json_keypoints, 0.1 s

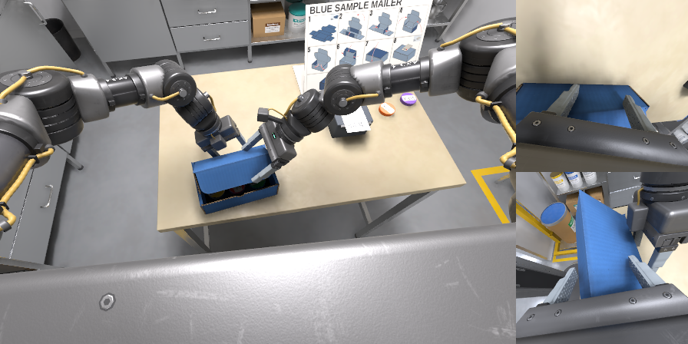R 441 -22 987, -17 69 -70, 98 18 -6, 92. L 526 33 910, -8 -36 -93, 18 -92 34, 80. Base. Head -6 63. Camera 112 -7 1577, 45 -4 -89, -10 -100 0
{"right": {"points": [461.3, -105.2, 1071.3, 385.8, -32.8, 990.0, 496.0, -12.0, 983.8]}, "left": {"points": [535.6, 75.7, 1021.8, 535.3, -13.6, 927.3, 517.5, 78.7, 893.1]}, "base": [0.0, 0.0, 0.000], "head": [-0.098, 1.101]}

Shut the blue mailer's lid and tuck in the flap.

{"right": {"points": [476.4, -101.2, 1057.0, 395.4, -30.3, 979.9, 504.6, -9.8, 965.5]}, "left": {"points": [535.8, 76.4, 1021.4, 535.2, -13.1, 927.0, 517.4, 79.2, 892.7]}}
